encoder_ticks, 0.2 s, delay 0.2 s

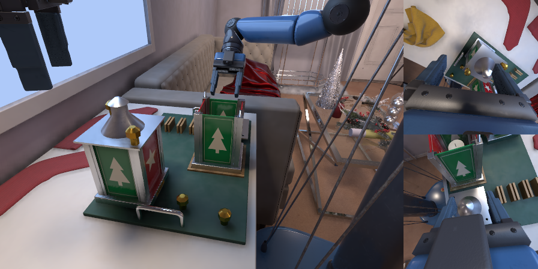R joints 46 -10 96 41 -106 -113, 330 -275 927, 23 67 -71, 95 -32 0, 64. L joints -14 37 73 1 -108 -155, 630 73 1097, 3 -2 -100, 18 -98 3, 94. Torso joints 845. Base. Camera 439 402 1179, -5 -86 -51, -100 6 0
2577,1936,3135,2511,842,757,64,1886,2472,2882,2058,815,282,94,845,0,0,2048

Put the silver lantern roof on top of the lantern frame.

2628,1964,3030,2471,840,633,64,1886,2472,2882,2058,815,282,94,845,0,0,2048
